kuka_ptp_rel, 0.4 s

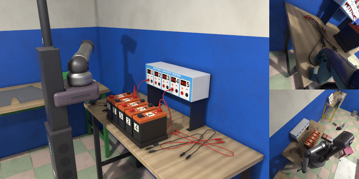R joints -61 79 27 78 111 -70 -11, 257 428 815, 5 5 -100, 70 -71 0, 12, tips 16 28 106, 17 66 107, 6 43 74, -10 40 66, -21 39 60. Torso joints 828. Base. Camera -305 -1214 1502, 49 81 -32, 85 -52 -2

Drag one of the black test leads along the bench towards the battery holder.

PTP_REL {A1 0.12, A2 -0.33, A3 0.06, A4 0.37, A5 0.02, A6 -0.03, A7 0.04}
GRIP(4.7)
SET_thumb({thumb_x 0.3, thumb_y 1.0, thumb_z 0.0})
SET_index({index_x 0.8, index_y -3.2, index_z -0.1})
